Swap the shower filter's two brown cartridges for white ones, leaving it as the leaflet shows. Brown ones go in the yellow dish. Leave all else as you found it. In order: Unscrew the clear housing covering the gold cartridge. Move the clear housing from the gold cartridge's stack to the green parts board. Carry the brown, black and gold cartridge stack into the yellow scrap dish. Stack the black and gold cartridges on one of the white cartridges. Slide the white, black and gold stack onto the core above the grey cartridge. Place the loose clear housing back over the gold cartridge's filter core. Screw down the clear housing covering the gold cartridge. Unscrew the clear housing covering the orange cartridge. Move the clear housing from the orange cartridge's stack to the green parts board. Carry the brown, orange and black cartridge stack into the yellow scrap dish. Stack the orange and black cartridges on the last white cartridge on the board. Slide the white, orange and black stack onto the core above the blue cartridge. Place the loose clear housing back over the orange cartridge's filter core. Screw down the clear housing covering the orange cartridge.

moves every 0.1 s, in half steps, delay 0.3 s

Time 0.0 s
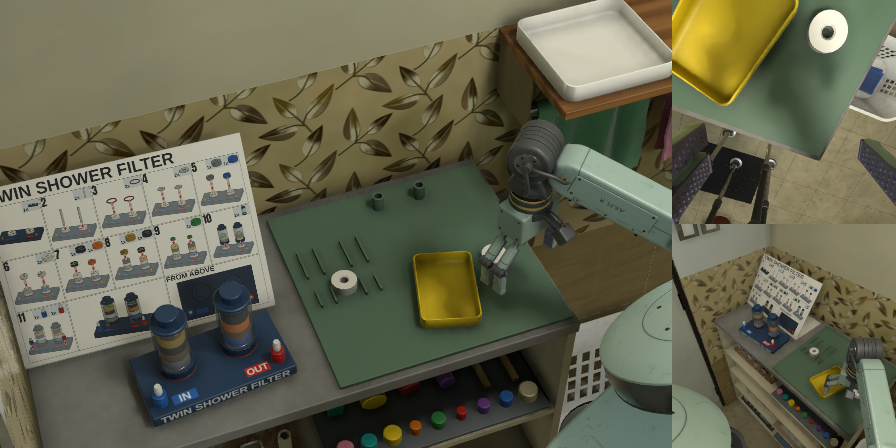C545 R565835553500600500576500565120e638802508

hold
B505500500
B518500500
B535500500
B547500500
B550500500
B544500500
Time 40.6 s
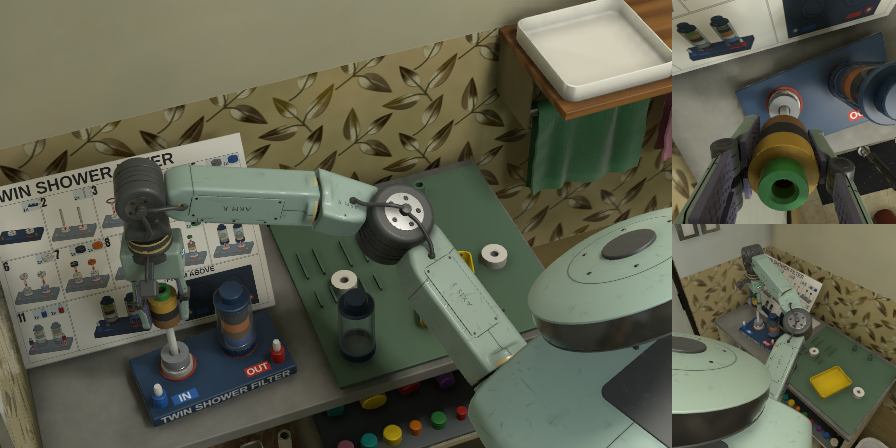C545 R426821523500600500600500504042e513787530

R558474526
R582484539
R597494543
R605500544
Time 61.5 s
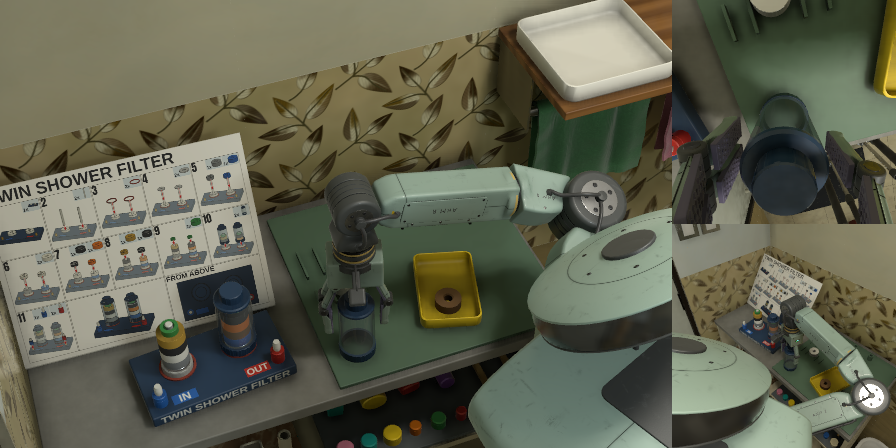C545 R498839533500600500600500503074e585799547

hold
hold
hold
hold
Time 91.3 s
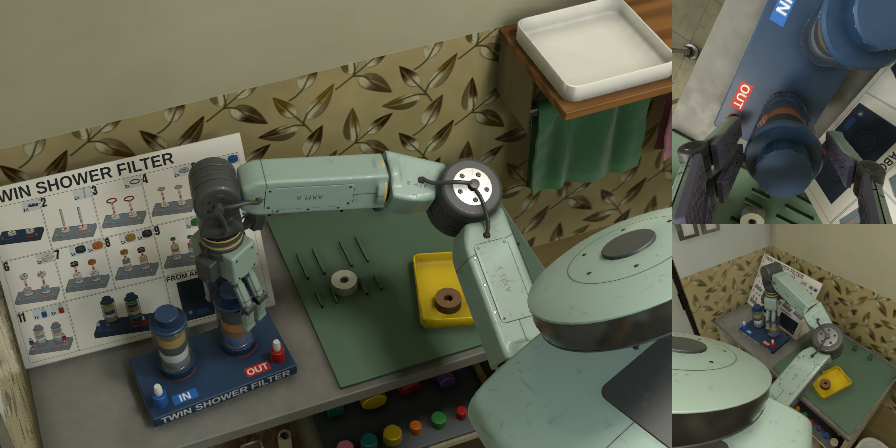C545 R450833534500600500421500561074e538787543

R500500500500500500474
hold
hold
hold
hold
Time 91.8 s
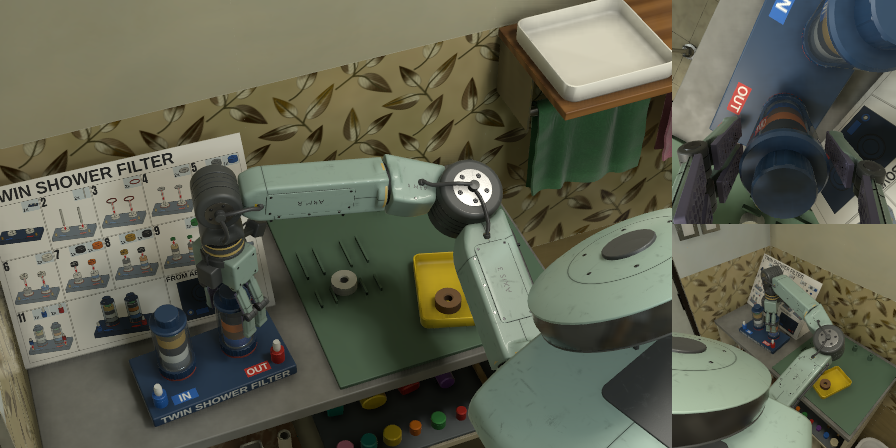C545 R450835534500600500421500561074e539788544

hold
hold
hold
hold
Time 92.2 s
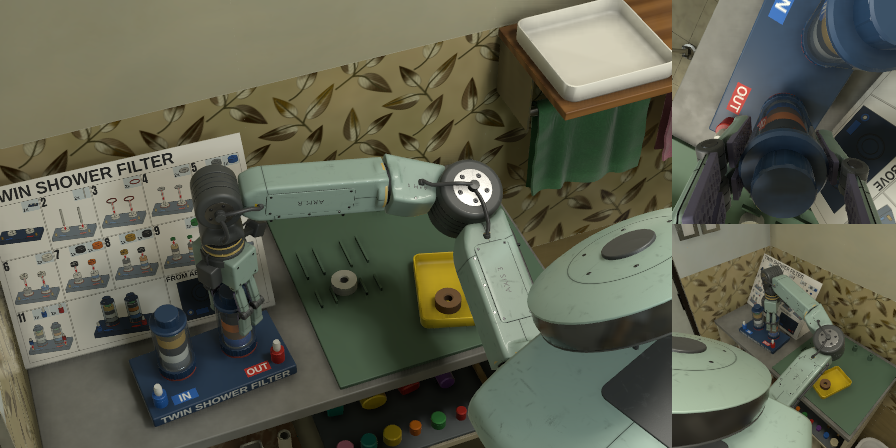C545 R450835534500600500421500561057e539788544

hold
R502500499500456500500
R502500499500410500500
R502500499500390500500
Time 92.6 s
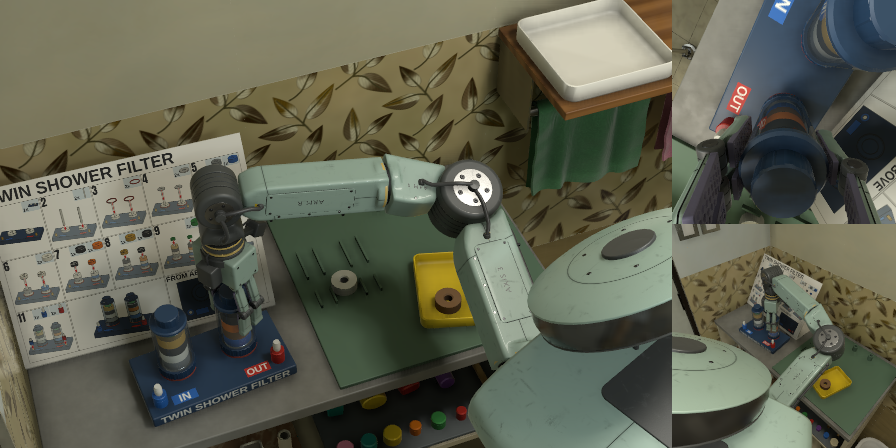C545 R450835534500600500421500561056e539788544

R500500500500386500500e490534511
R500500500500386500500
R500500500500388500500
R500500500500388500500
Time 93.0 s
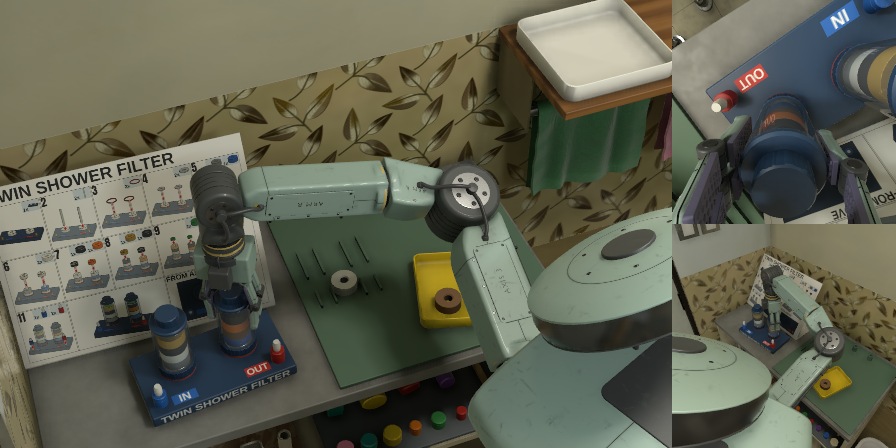C545 R450835534500600500400500505056e538792545

R500500500500390500500e496508502
R500500500500390500500e499498498
R500500500500388500500
R500500500500388500500e500500500
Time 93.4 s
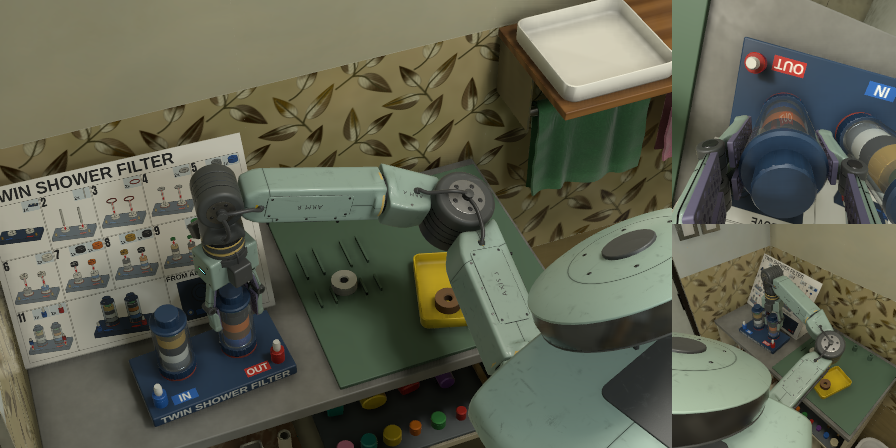C545 R450835534500600500422500438056e536798547

R500500500500390500500e499492498
R500500500500390500500
R500500500500388500500e500500500
R500500500500388500500e501492497
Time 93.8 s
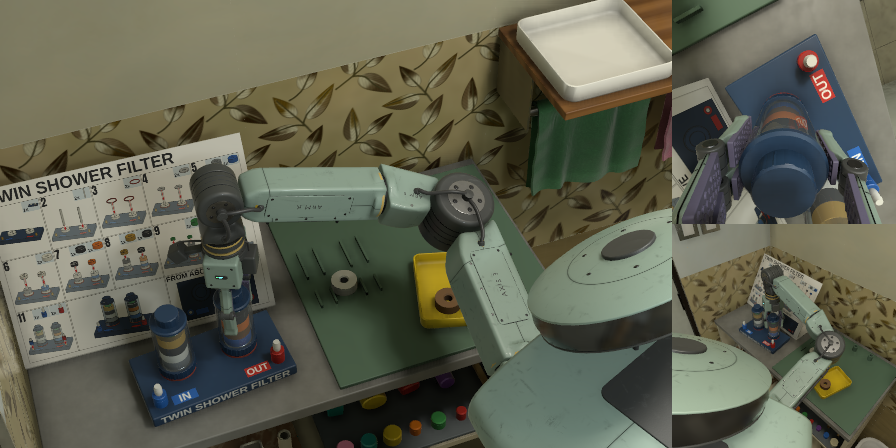C545 R450834534500600500500500400056e536798547

R499500498500388500500
R499500498500388500500e496510502
R499500498500388500500e502496499
R499500498500388500500
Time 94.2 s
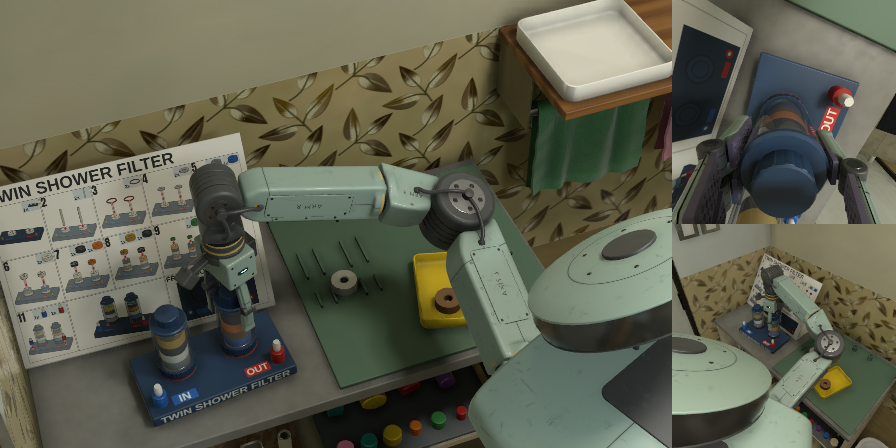C545 R450834534500600500573500431056e536797547

R499500498500388500500e498504501
R499500498500388500500e504494498
R499500498500388500500
R501500497500386500500e501504502
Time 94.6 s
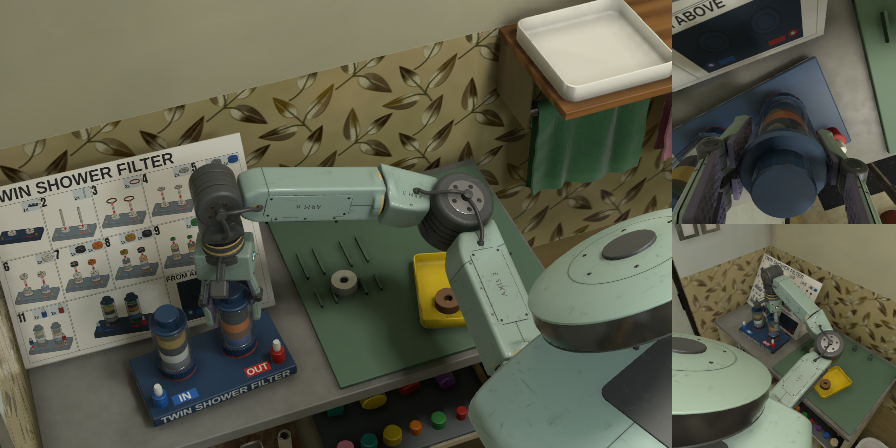C545 R450834534500600500600500495056e536798547

R501500497500388500500e504492498
R501500497500388500500
R501500497500394500500
R501500497500422500500
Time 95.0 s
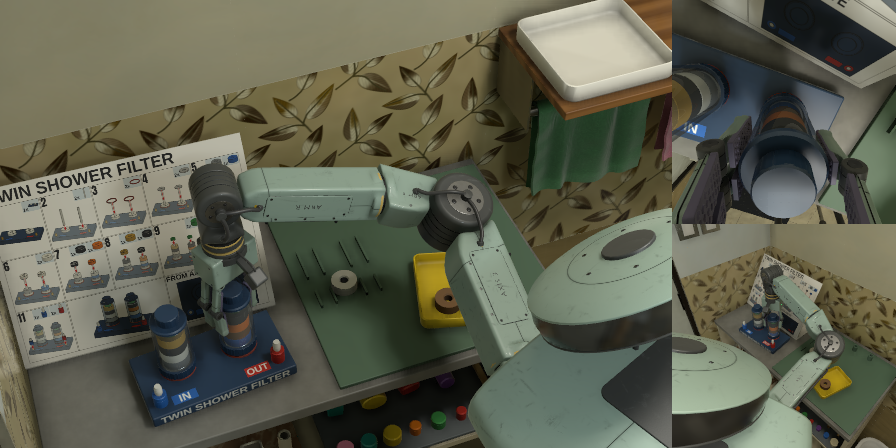C545 R450834534500600500565500576056e536798547

R502500499500456500510
R502500499500478500500
hold
R500500500500498500500
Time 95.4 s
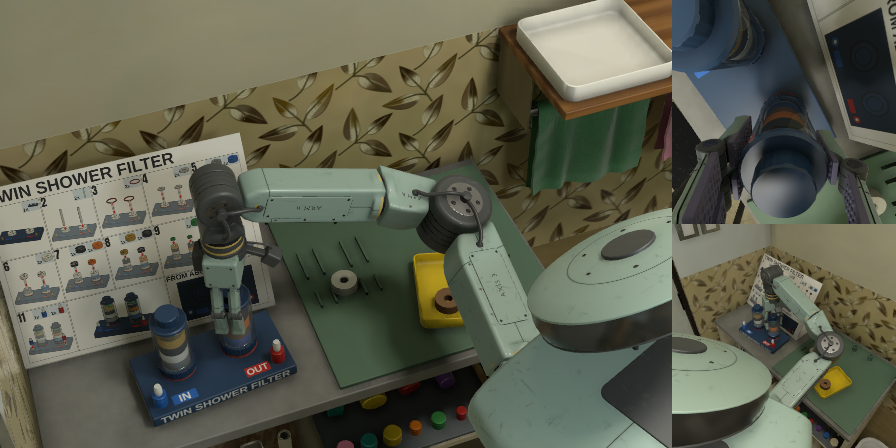C545 R450834534500600500506500600056e536799547

hold
hold
hold
hold
R500500500500546500500
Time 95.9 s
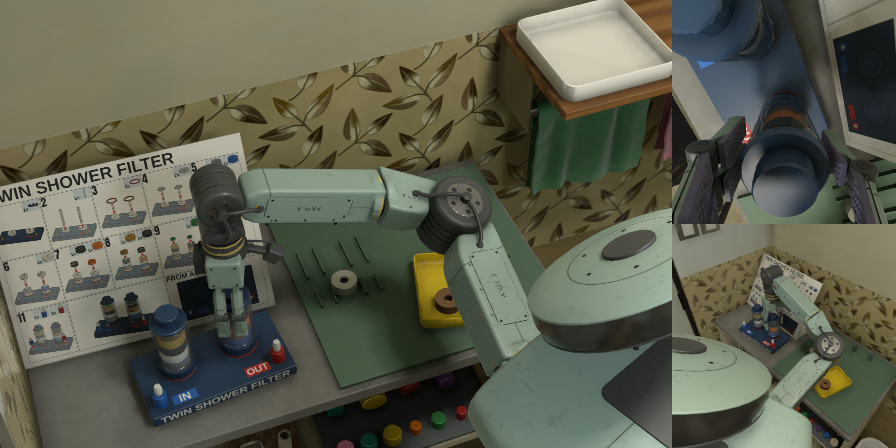C545 R450834534500600500499500600066e535800547

R500500500500592500500
R500500500500614500500
R500500500500616500500
R500500500500614500500e509468491
R500500500498614501500
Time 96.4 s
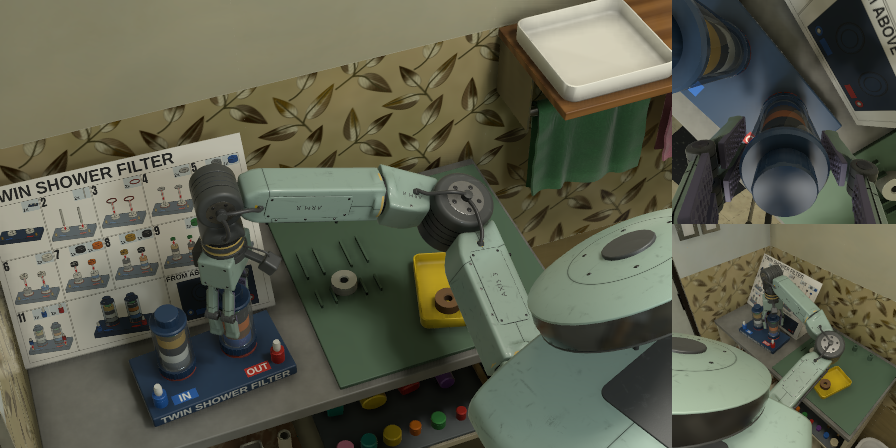C545 R450834534500600500530500595066e536798547

R500500500498614501500
R500500500500616500500
R500500500500614500500e504484494
R500498500500616500500e503494496
